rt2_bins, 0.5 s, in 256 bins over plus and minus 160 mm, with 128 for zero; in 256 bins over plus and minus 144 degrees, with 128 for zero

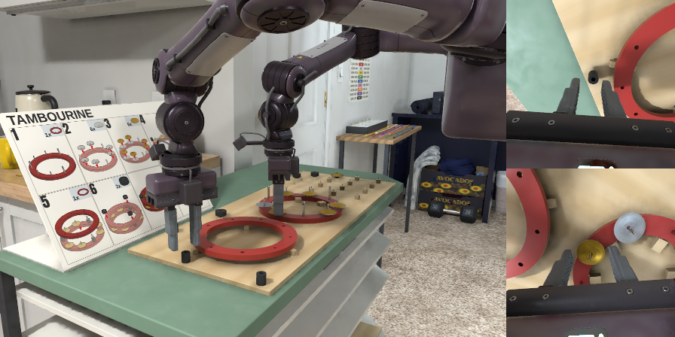R 465 64 39, 0 0 -100, 50 -86 0, 51. L 492 357 51, 0 0 -100, -42 -91 0, 30. Base. Camera 24 887 334, 51 -83 -22, -85 -52 0

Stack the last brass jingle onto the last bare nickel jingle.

0 130 95 164 128 128 128 137 128 128 128 128 128 128 185 128 128 128
